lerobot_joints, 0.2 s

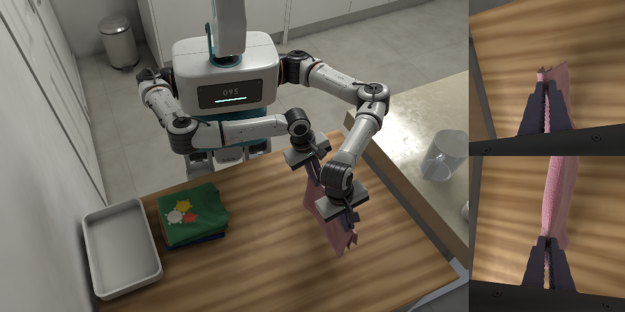R joints 101 -13 -88 77 -88 73 80, 399 231 991, 14 33 -93, 22 -93 -29, 7. L joints 105 30 -101 74 -92 100 54, 566 266 992, 5 31 -95, 22 -93 -29, 7. Torso joints 338. Base. Camera 1022 -119 1952, -62 9 -78, 17 99 -2
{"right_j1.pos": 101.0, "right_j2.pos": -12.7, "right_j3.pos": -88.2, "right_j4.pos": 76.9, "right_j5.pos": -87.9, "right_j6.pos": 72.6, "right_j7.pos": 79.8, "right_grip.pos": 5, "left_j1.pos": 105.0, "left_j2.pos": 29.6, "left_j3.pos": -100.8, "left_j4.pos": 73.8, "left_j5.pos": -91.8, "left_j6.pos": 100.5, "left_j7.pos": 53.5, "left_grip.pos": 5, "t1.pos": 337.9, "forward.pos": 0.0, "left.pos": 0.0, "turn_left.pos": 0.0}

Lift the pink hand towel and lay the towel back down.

{"right_j1.pos": 101.8, "right_j2.pos": -13.2, "right_j3.pos": -87.9, "right_j4.pos": 75.9, "right_j5.pos": -87.1, "right_j6.pos": 74.0, "right_j7.pos": 79.3, "right_grip.pos": 4, "left_j1.pos": 105.4, "left_j2.pos": 30.2, "left_j3.pos": -100.2, "left_j4.pos": 74.1, "left_j5.pos": -91.5, "left_j6.pos": 100.3, "left_j7.pos": 53.4, "left_grip.pos": 5, "t1.pos": 337.9, "forward.pos": 0.0, "left.pos": 0.0, "turn_left.pos": 0.0}
